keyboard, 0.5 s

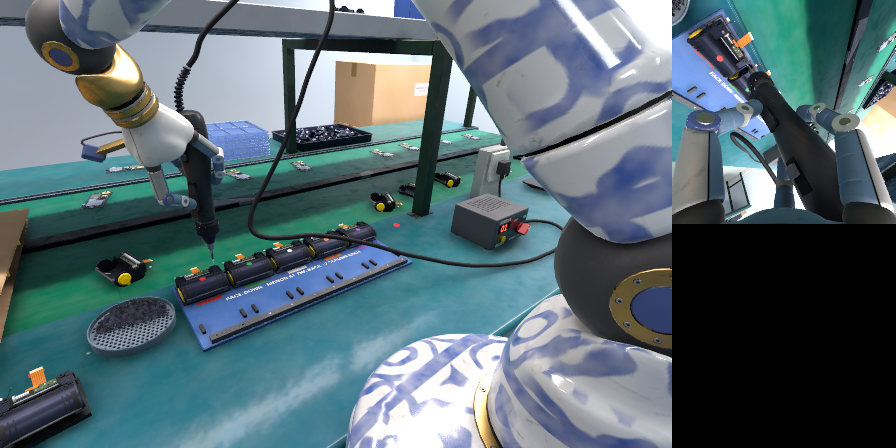R -215 203 548, 21 82 54, 23 -58 78, 40, tips 0 -36 146, 20 13 147, -20 13 146. Base. Camera 399, 1 44 90, 100 -3 0

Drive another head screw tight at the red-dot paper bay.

> a1 f1 s1 x15
